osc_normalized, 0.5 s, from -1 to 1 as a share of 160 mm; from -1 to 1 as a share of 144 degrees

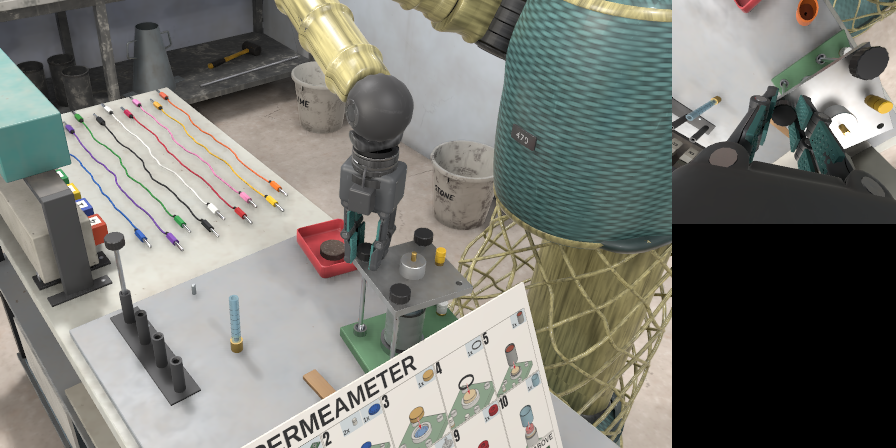R 593 106 210, 0 -1 -100, -59 81 -1, 26. Base. Camera 1047 772 840, -41 -69 -59, -87 49 4

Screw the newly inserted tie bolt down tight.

[0.004, 0.001, 0.004, 0.004, -0.001, -0.400, 0.63, 0.000, 0.000, 0.000]
